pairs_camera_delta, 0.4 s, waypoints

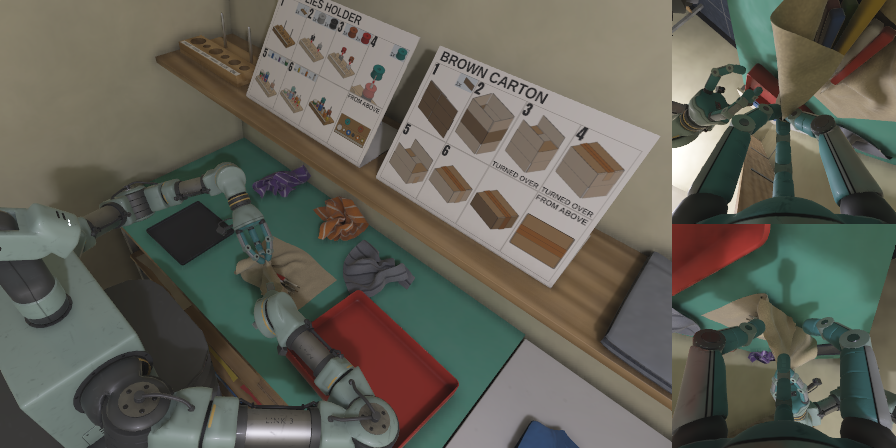R -159 215 1111, -17 13 98, -94 -33 -12, 50, tips 0 -33 147, 29 16 147, -28 16 147. L -199 90 1189, 40 92 -1, -18 9 98, 1, tips 0 6 148, 8 -6 149, -8 -6 149. Base. Camera 1043, 6 -70 -71

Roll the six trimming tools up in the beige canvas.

R: position x=+0 y=+0 z=+0 rotation rx=+0.0 ry=+0.0 rz=+0.0 grip=-1 thumb thumb_x=+0 thumb_y=+1 thumb_z=+0 index index_x=+0 index_y=+0 index_z=+0 middle middle_x=+0 middle_y=+0 middle_z=+0 | L: position x=+15 y=-2 z=+29 rotation rx=+2.3 ry=-5.2 rz=+7.6 grip=+43 thumb thumb_x=+0 thumb_y=-31 thumb_z=-22 index index_x=-36 index_y=+22 index_z=-34 middle middle_x=+35 middle_y=+22 middle_z=-33 | base forward=+0 left=+0 turn_left=+0.0
